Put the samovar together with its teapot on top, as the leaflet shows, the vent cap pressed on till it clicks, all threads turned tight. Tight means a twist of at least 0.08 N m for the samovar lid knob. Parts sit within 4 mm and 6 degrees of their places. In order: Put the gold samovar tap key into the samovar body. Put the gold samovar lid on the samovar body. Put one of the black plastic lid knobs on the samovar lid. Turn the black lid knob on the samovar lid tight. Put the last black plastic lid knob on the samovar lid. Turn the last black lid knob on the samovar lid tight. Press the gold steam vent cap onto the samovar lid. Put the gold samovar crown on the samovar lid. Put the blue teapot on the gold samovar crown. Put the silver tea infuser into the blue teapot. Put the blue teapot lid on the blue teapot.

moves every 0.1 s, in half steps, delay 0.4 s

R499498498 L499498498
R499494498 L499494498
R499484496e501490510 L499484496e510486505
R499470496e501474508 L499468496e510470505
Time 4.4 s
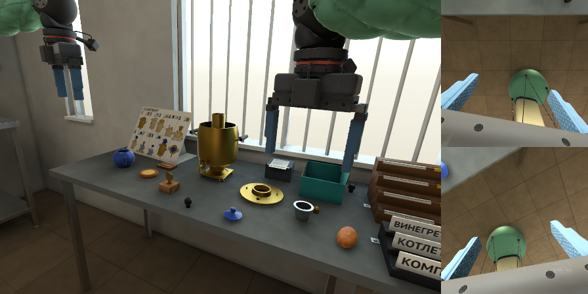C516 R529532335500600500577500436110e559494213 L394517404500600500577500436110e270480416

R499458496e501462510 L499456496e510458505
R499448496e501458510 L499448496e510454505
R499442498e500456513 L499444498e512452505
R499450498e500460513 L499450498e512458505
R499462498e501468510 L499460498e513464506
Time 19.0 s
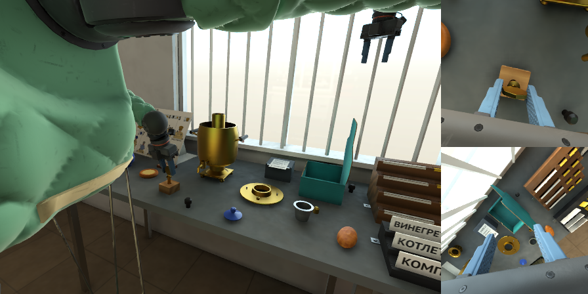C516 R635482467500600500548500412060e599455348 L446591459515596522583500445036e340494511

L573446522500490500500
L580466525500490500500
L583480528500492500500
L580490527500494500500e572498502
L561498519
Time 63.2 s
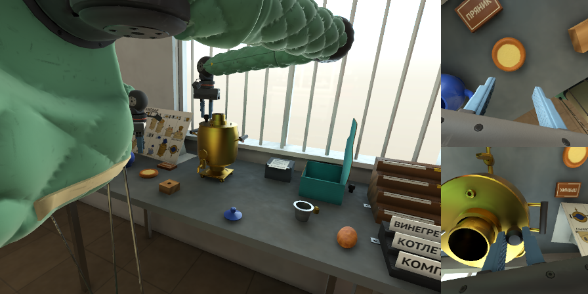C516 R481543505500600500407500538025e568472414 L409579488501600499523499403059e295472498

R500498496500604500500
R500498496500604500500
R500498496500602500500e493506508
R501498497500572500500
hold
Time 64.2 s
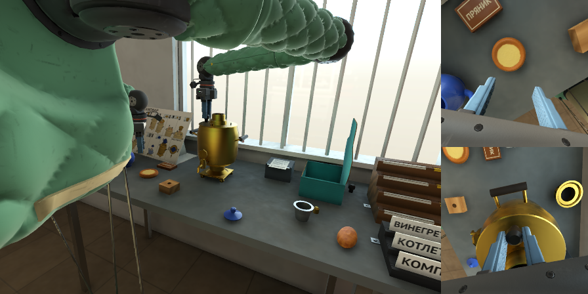C516 R481543505500600500543500590025e568473414 L409579488501600500523499403059e295472498

R501498497500390500500
R501498497500390500500e493502508
R501498497500390500500
R501496497500392500500
R500496496500392500500
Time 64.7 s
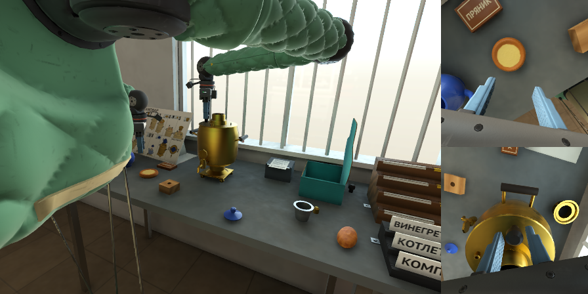C516 R481543505500600500500500600035e568473414 L409579488501600500523499403059e295472498

R501496497500392500500e495502507
R503498496500394500500
R501496497501392502500
R501496497501392502500
R501496497500390500500e495504507
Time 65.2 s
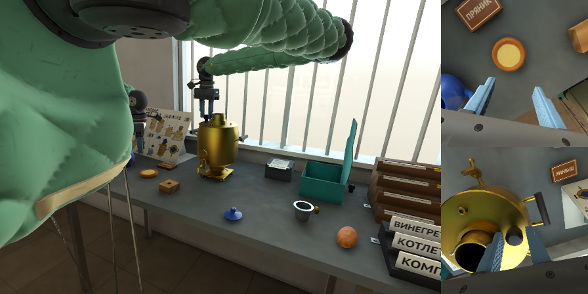C516 R480543505500600499413501549035e568472415 L409579488501600499523499403059e295472498

R501498497500392500500
R501498497500390500500
R500498496500392500500e495506507
R500496496501392502500
R501496497501392502500
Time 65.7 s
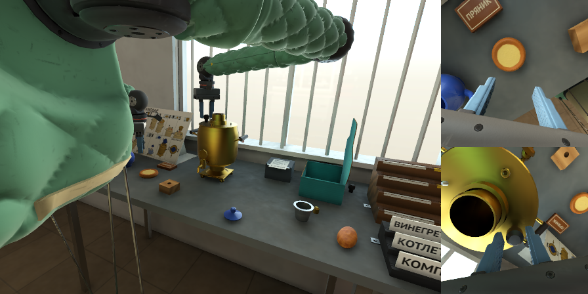C516 R481543505500600500419500442035e568472415 L409579488501600500523499403059e295472498

R501498497500392500500e495504507
R501498497500392500500
R501496497500390500500
R501498497500390500500
R501496497500390500500e495504507
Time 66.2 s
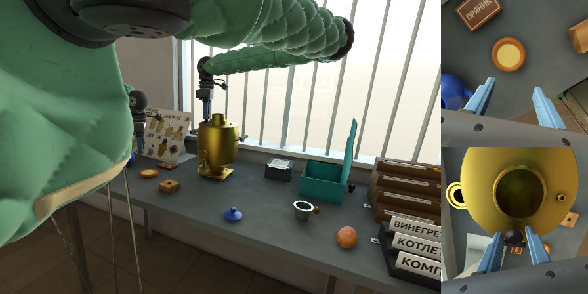C516 R481543505500600500498500400035e568472414 L409579488501600500523499403059e295472498

R501496497500392500500
R501496497500394500500
R500498496500392500500
R500498496500398500500e495504507
R501498497500438500500
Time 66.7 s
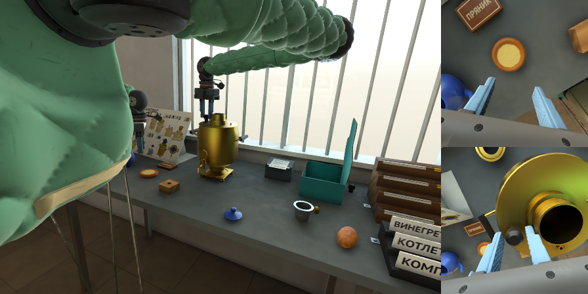C516 R481543505500600500586500449035e568471414 L409579488501600499523499403059e295472498

hold
R501498497500496500500
hold
hold
R502496495500502500483
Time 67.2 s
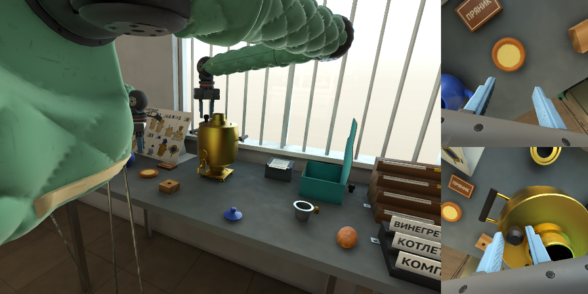C516 R481543505500600500597500525035e568471415 L409579488501600500523499403059e295472498

hold
R501496497
hold
R501496497503506501500
R501496497503542501500
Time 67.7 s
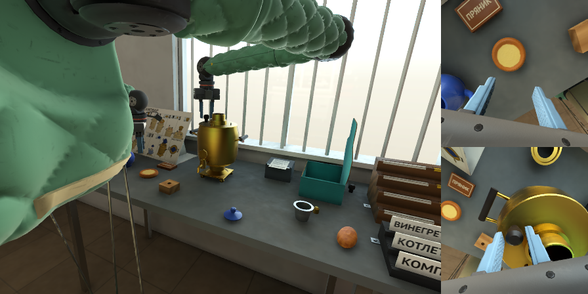C516 R481543505500600499597500525025e568471414 L409579488501600499523499403059e295472498

R501496497500580500504
R501498497500596500500e494506510
R501498497500600500500
R501498497500602500500
R501498497500600500500e495506507
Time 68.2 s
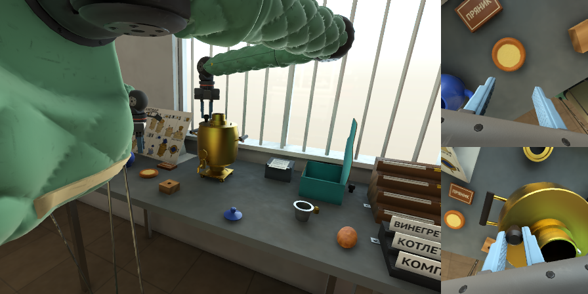C516 R481543505500600500600500502025e568471414 L409579488501600499523499403059e295472498

R500498496500600500500
R500498496500602500500
R503498496500600500500
R503498496500602500500e495506507
R501498497500600500500
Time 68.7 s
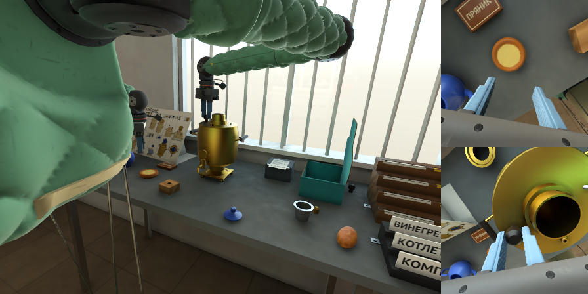C516 R481544505500600500552500415025e568471415 L409579488501600500523499403059e295472498

R500498496500596500500
R500498496500558500500
hold
hold
hold
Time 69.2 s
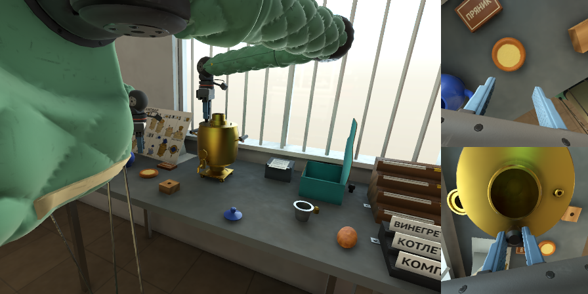C516 R481544505500600500470500405025e568471414 L409579488501600499523499403059e295472498

R502498495500502500510
hold
hold
hold
R501496497
hold
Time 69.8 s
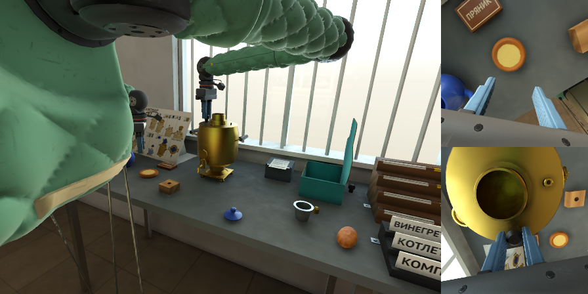C516 R481544505500600500454500411025e568472414 L409579488501600499523499403059e295472498

hold
R499478498
R501456497
R510438493
R525432488
R560442477e528476466
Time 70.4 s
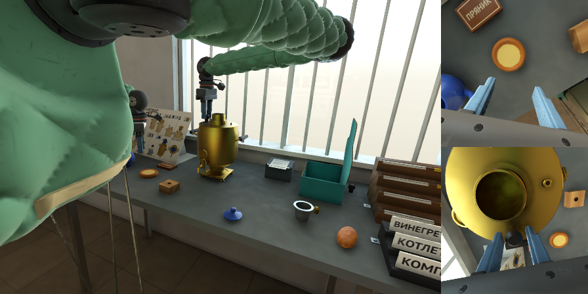C516 R481543505500600500454500411035e568472414 L409579488501600499523499403059e295472498

R591460468500502500500e544484445
R609488459500516500500e551500432
R615516458500532500500e553518427
R607540460500544500500e545528433
R601556461500554500500e539530436
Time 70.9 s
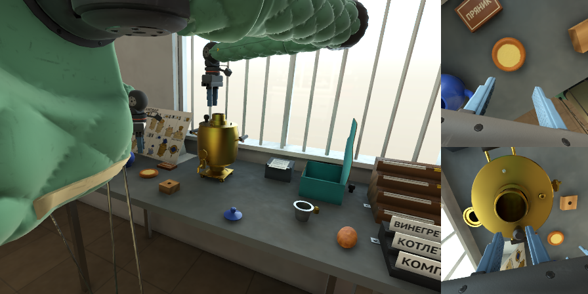C516 R492528501500600500453500412035e576463405 L409579488501600499523499403059e295472498

R599566462500560500500
R598562464500564500500
R598566463500568500500
R602566463500572500500
R602564463500570500500e521528447
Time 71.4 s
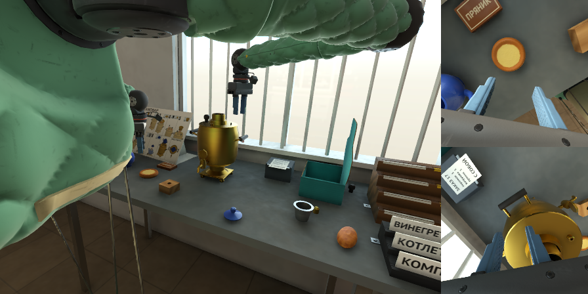C516 R519538491500600500424500435035e587467387 L409579488501600500523499403059e294472497

R602564463500568500500
R598560464501564497500
R599560466501558497500
R598566464500550500500
R598564464500544500500e505524470
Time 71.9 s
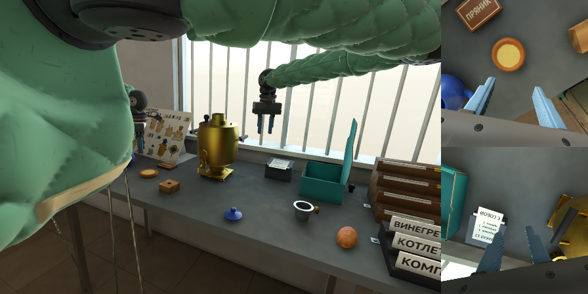C516 R550558480499600500400499502035e596477364 L410580488501600499523499403059e294473497

R595562466500528500500
R581556471502510499500
R560548477
R538530486
R517512494499500498500
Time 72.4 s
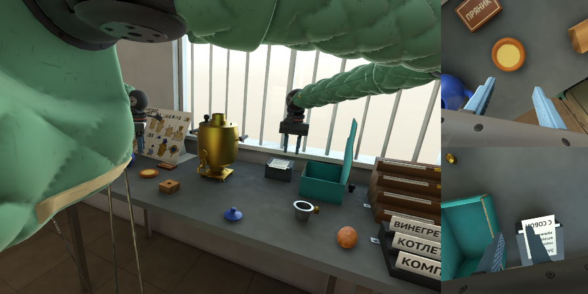C516 R577576471500600500410500544035e599483351 L410579488501600500523499403059e294472497

R503502496
R497496499
hold
hold
hold
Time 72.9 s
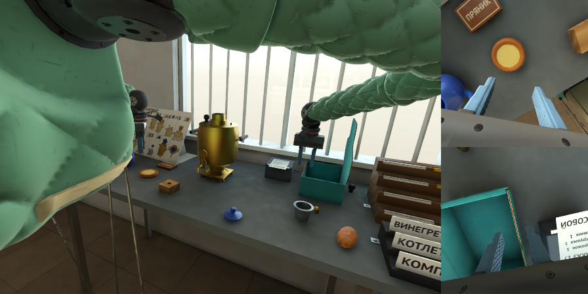C516 R586584467500600500411500545035e600487348 L410579488501600500523499403059e294472497

R496496500
hold
hold
R497496499
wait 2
R493510490
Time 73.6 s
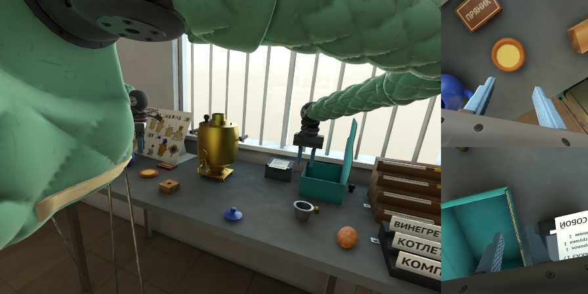C516 R586584468500600500411500545035e600487348 L410579488501600500523499403059e294472497

R488524479
R487534478501502502500
R488540481
R493540490
R496536497e493516526
R498518501
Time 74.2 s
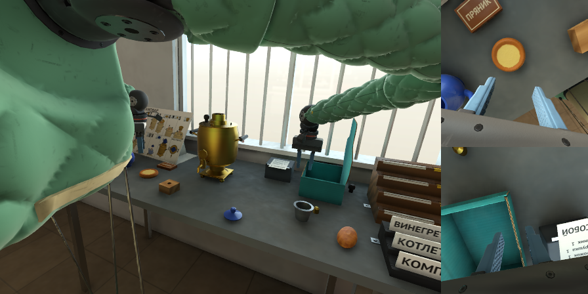C516 R584589465500600500411500546035e600489346 L410579488501600500523499403059e294472497

R499502498
hold
hold
R497496499502500499465
hold
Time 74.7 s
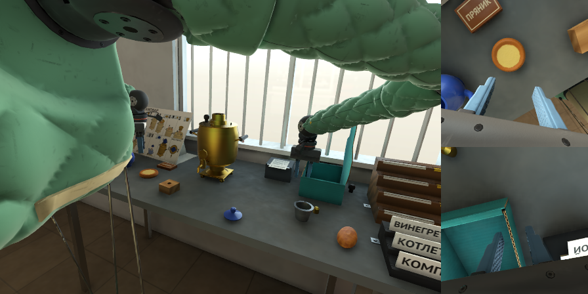C516 R584597464500600500411500546035e599491348 L410579488501600500523499403059e294472498

hold
hold
hold
hold
hold
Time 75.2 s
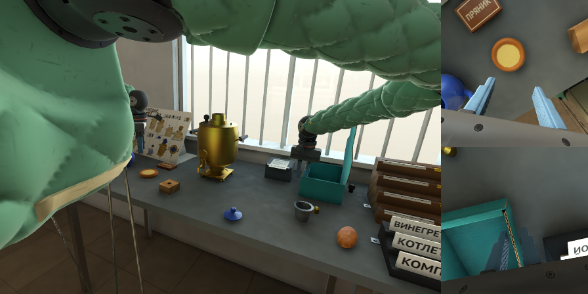C516 R583597464500600501411500546003e599491347 L410579488501600500523499403059e294472497

hold
R497496499
R492496502
R488496504
R487498502
R487496502
R488496504
R489496505
R487498504
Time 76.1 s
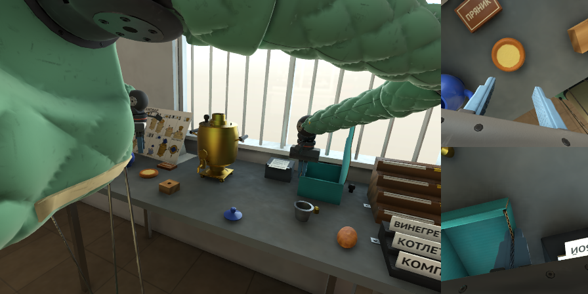C516 R582597464500600501411500546002e599491348 L410579488501600500523499403059e294472497

R487498504
R488496504
R488496504
R488496504
R488498504
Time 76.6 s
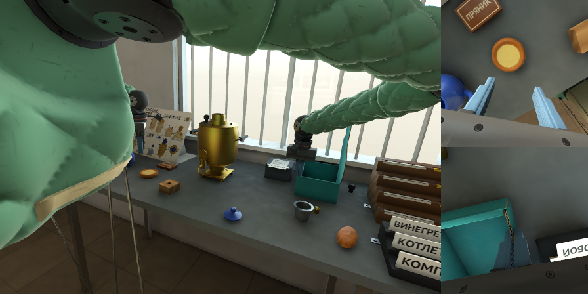C516 R579597466500600501411500546002e599492350 L410579488501600500523499403059e294472497

R488498504
R488496504
R488496504
R489498501
R491498500
